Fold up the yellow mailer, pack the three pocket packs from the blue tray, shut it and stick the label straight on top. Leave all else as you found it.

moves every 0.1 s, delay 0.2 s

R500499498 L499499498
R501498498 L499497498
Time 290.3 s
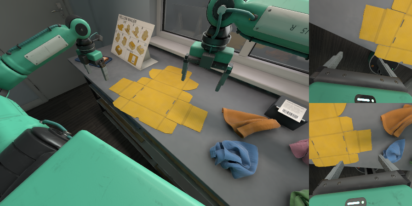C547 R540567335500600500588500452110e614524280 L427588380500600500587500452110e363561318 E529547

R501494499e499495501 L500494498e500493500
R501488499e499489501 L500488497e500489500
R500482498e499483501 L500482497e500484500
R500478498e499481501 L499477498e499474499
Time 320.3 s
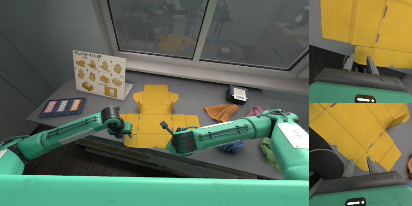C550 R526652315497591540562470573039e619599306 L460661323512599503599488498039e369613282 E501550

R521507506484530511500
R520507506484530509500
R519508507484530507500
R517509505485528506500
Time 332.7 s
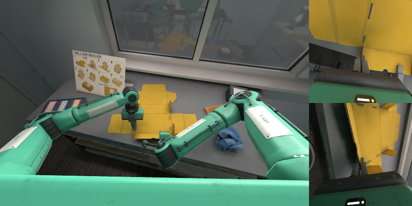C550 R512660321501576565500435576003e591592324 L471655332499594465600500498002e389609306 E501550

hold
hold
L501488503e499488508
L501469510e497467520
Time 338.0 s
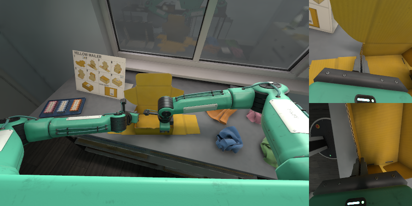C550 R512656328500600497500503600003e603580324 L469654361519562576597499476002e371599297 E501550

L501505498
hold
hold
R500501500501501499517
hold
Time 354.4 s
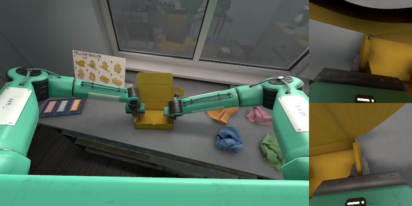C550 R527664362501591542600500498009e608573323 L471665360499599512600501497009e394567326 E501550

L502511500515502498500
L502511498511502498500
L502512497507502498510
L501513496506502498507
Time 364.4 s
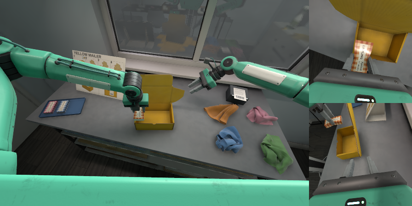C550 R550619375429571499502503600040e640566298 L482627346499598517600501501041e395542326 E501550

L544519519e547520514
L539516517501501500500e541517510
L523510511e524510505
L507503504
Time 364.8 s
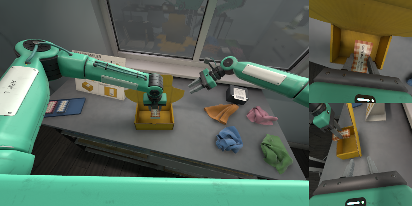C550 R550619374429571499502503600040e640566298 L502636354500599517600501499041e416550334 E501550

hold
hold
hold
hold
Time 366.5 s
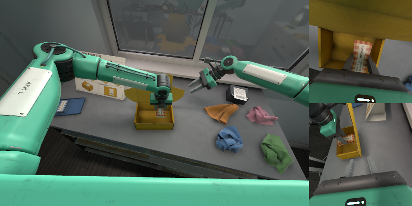C550 R550618374429571499502503600040e640565298 L508638357500598517600501498041e422552335 E501550

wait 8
L501515499500500499500
L502533500500499499500
L501552499e511533501
L500559499e514535500
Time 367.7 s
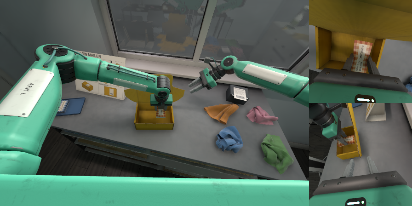C550 R550618375429571499502503600040e640565298 L508643358500598517600500498041e422553335 E501550

L499546498
L499525498501500500521
L499507499
hold
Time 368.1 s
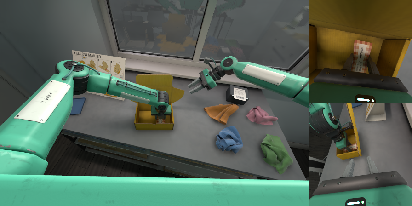C550 R550619374429571499502503600040e639566297 L509664358500599517600500499041e426567335 E501550

hold
hold
hold
hold
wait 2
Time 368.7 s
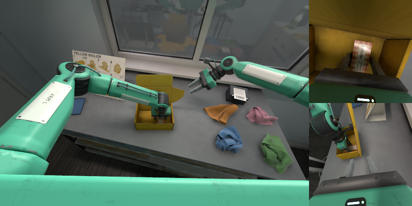C550 R550619375429571499502503600040e640566298 L509665358500598518600500499062e427568335 E501550

hold
L499482499
L499463499
L499445499e490468501
L495442499e487465500
Re498500502 L480457500e476473496
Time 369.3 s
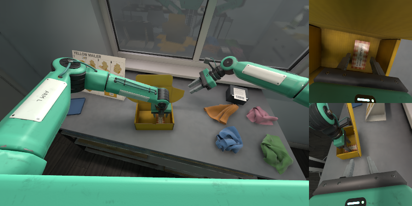C550 R550619374429571499502503600040e640566298 L509655358500598518600500499062e425564335 E501550

L461480500499499500500e464484493
Re498505502 L449494499
L445494500500499500504
L444495499500499500500e450494482
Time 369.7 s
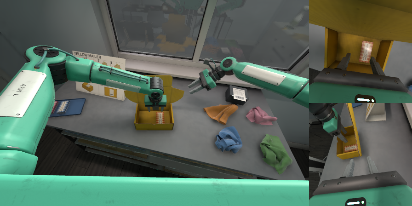C550 R550620375429571499502503600040e639566298 L498642358500598517600500500062e415554334 E501550

L443492499e451491479
L441493498500499500500e450493475
L438493499e450494471
L436494500500498501500e452495468
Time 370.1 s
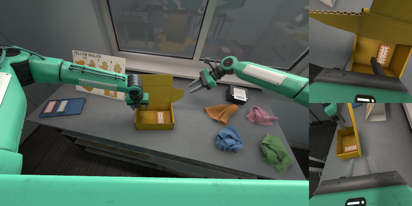C550 R550619374429571499502503600040e640566297 L475638357500598518600499501066e394549326 E501550

L436493500e454496465
L435493500e455498461
L434492500500499500500e456498457
L433494501e463501458
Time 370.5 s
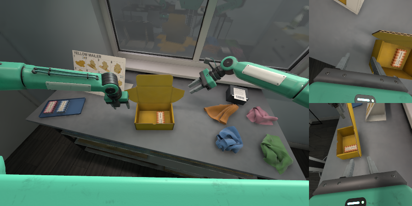C550 R550619375429571499502503600040e640566297 L449636357500598517600500503066e373547312 E501550

L432495504500498500500e468502459
L434500509e474505464
L435502513e480507470
L436506515501499501500e486506477
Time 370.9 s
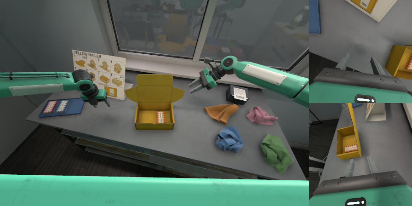C550 R550618375429571499502503600040e640566298 L421633359500599517600499505066e356546294 E501550

L436507517501498501500e490505482
L437507518
L439506518
L439507517500499501500
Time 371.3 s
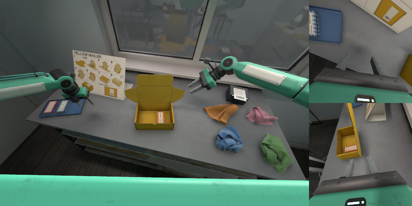C550 R550619375429571499502503600040e640566298 L394636365500598517600499506066e349549282 E501550

L440507517500498501500e500504500
L443507516e502503504
L445506516501499501500e504503509
L447506515
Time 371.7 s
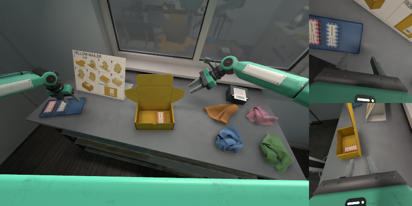C550 R550618375429571499502503600040e640566298 L368639373499599517600499508066e347552278 E501550

L448505515501498501500
L451505514
L457504513
L475502507500499500500
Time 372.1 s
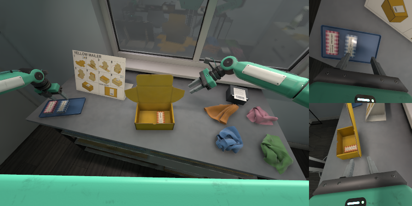C550 R550619375429571499502503600040e640566298 L346642379499598517600500510066e349554281 E501550

L491500502
hold
hold
hold
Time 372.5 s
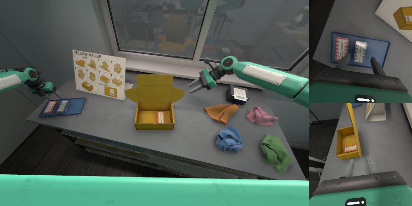C550 R550619375429571499502503600040e640566298 L336644382499599517599499510066e351557285 E501550

hold
L502499499
L503498499
hold
hold
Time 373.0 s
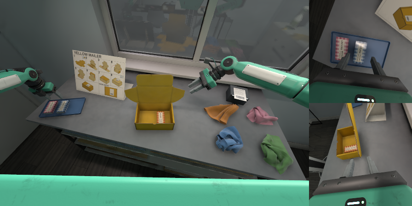C550 R550619375429571499502503600040e640566298 L337644382499598517599499510066e351557285 E501550

hold
L501519497
L501538495500500501500e507515510
L500545495e509518513
L501537498e510517514
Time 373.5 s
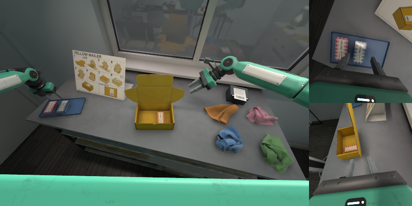C550 R550619375429571499502503600040e640566298 L337646382499598517599499511066e351558286 E501550

L501528498e509515512
L501517499
L500508498
hold
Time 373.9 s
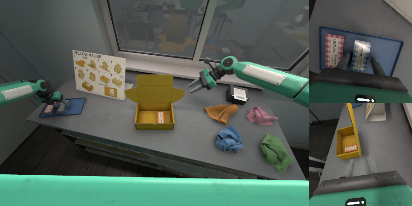C550 R550619375429571499502503600040e640566298 L337663381498599517599500510066e354565290 E501550

hold
L501498499500500500477
hold
hold
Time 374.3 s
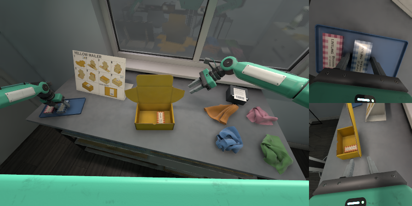C550 R550619375429571499502503600040e640566298 L337665381498598517599500510066e355567291 E501550

L501499499500500500497
hold
hold
L501497498
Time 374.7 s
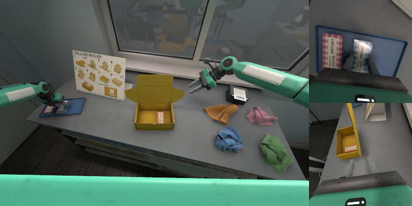C550 R550619375429571499502503600040e640566298 L337665381498598517599500510041e355567291 E501550

L501488498
L501477499
L501462500
L501455499
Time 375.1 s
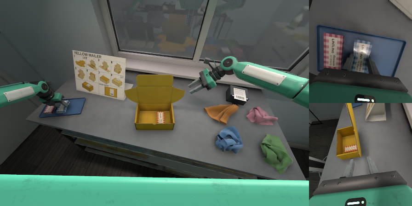C550 R550619375429571499502503600040e640566298 L337663381498599517599500510041e354566290 E501550

L501467499
L501486499
hold
hold
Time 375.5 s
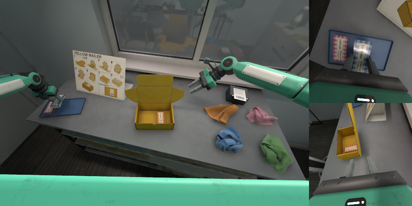C550 R550619375429571499502503600040e640566298 L337649381498598517599500510041e351560286 E501550

hold
hold
hold
L500498498
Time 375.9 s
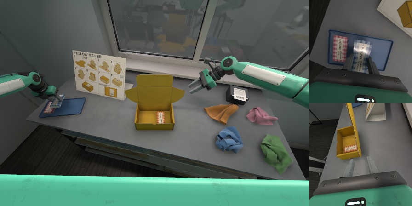C550 R550619375429571499502503600040e640566298 L337649381498599517599500511041e351560285 E501550

hold
hold
L501498499
Le503496504
hold
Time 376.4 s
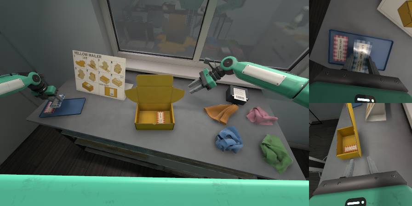C550 R550619375429571499502503600040e640566298 L337649381498599517599500511041e351560285 E501550

hold
hold
hold
L520494492
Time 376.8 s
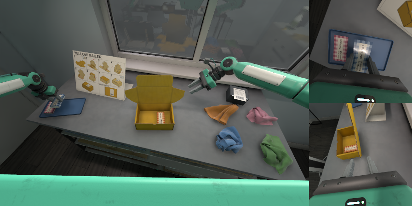C550 R550619375429571499502503600040e640566298 L337649381498598517599500511041e351559286 E501550

L539489485500501500500
L549485480
L552484478500502500500
L555485478e495491488
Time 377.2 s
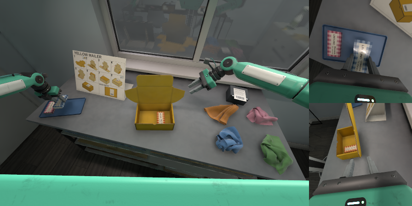C550 R550619375429571499502503600040e640566298 L347647377498598517600500510041e349557282 E501550

L556485478e497491492
L558485477500501499500e498494495
L560484476e500494499
L562483475499502500500
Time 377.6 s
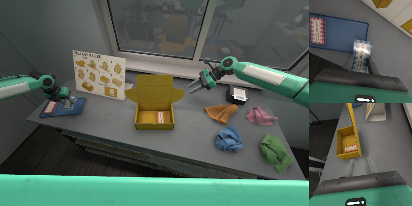C550 R550619375429571499502503600040e640566298 L369641369498598518600501508041e346552276 E501550

L563483475499502500500
L564483475
L563484475500501499500e509492518
L564484474500502499500e513489524
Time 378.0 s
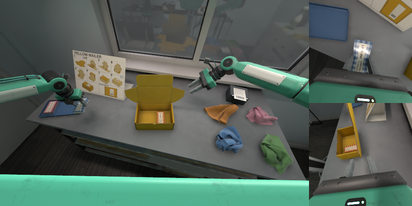C550 R550619375429571499502503600040e640566298 L394634359498598518600501506041e346550275 E501550

L564483474e516489528
L564483474499501500500e520489533
L564484475499501500500e525489538
L564487479499502500500e532489544
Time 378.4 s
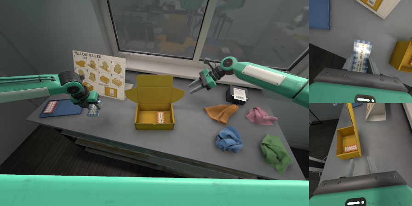C550 R550619375429571499502503600040e640566298 L421628349499598518600500505041e350546283 E501550

L565492484e538490548
L563501496500501499500e545495550
L562510507500501499500e550502550
L558516515500502499500e552509546
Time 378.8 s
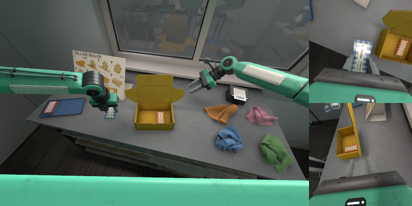C550 R550619375429571499502503600040e640566298 L448624342498598518600501503041e362542300 E501550

L555519519e554511541
L550520521500501499500e551513534
L548519521500501499500e550515529
L544518519500502499500
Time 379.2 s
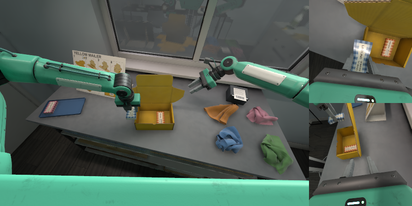C550 R550619375429571499502503600040e640566298 L472631349499598517600501501041e384543319 E501550

L540516517
L524510511
L508503505
hold
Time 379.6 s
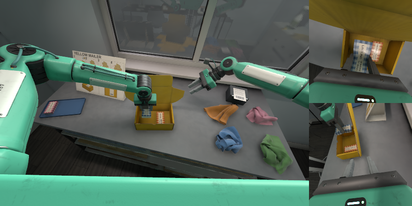C550 R550619374429571499502503600040e640566297 L490639356500599517600500499041e403550330 E501550

hold
hold
hold
L498500500
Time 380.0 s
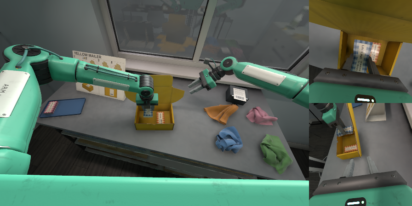C550 R550619375429571499502503600040e640566298 L490639357500598517600500499041e405551331 E501550

L497500501
hold
hold
hold
